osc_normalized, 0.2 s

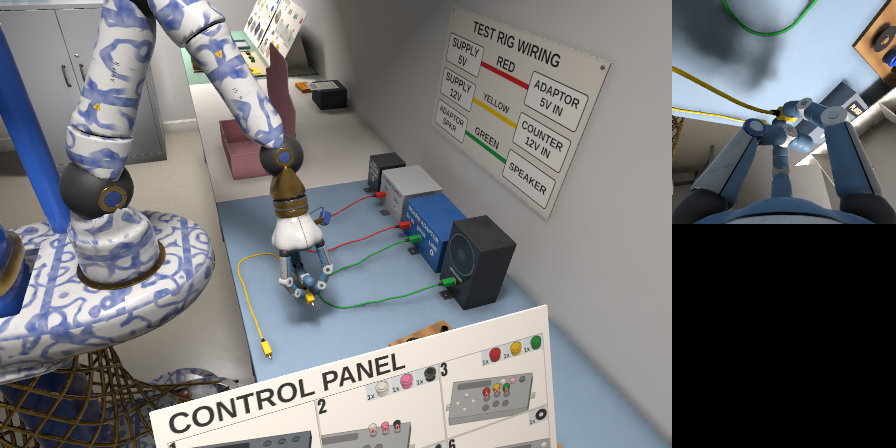R 383 -184 86, 6 -41 -91, 14 -90 41, 15, tips 0 24 113, 11 1 142, -11 0 142. Base. Camera 230 -736 669, 28 75 -60, 95 -32 4

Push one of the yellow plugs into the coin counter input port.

[0.049, 0.201, 0.227, -0.006, -0.009, 0.152, 0.74, 0.000, 0.000, 0.000, 0.000, 0.000, 0.000, 0.000, 0.000, 0.000, 0.000, 0.000, 0.000]
